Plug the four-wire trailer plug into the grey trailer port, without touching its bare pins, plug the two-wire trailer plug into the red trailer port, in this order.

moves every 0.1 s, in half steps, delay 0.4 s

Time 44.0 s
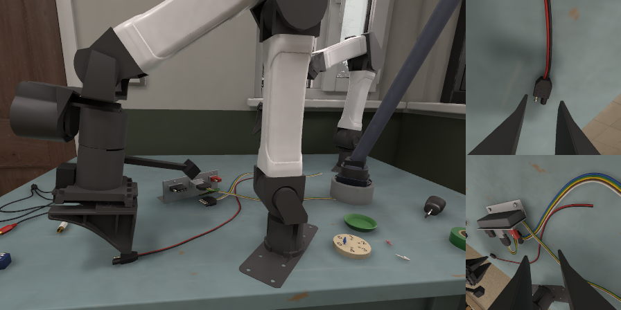C515 R517532430451578461564562545031 L461561334486599491535496407033

L508520496498500496500
hold
L507516498498500496500
hold
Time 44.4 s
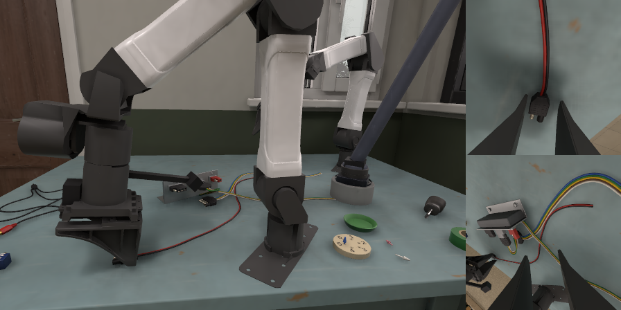C515 R517532430451578461564562545031 L462566334487599490536496407033

L507516498498500496467
hold
hold
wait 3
L508500499
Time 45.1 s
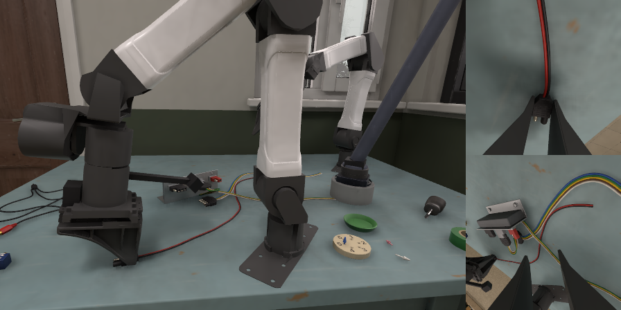C515 R517532430451578461564562545031 L462566334487599490536495407018

L508484499500500497500
L516466502499502494500
L524450505502506491500
L523430512502514494500
L523420522504524498500
L539428544504538498500
L561444565506550495500
